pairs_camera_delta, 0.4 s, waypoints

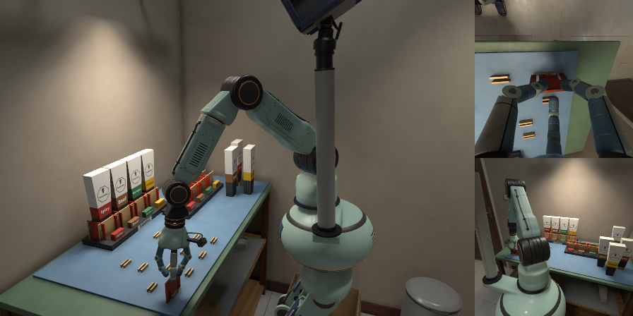R -192 344 943, -6 99 13, -74 4 -67, 25, tips 0 -19 147, 18 10 146, -18 10 146. Base. Camera 693, 1 -96 -29

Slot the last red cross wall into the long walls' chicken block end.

position x=-1 y=+11 z=+2 rotation rx=-0.1 ry=+0.0 rz=+0.1 grip=-14 thumb thumb_x=+0 thumb_y=+8 thumb_z=+0 index index_x=-6 index_y=-3 index_z=+0 middle middle_x=+6 middle_y=-3 middle_z=+0 | base forward=+0 left=+0 turn_left=+0.0
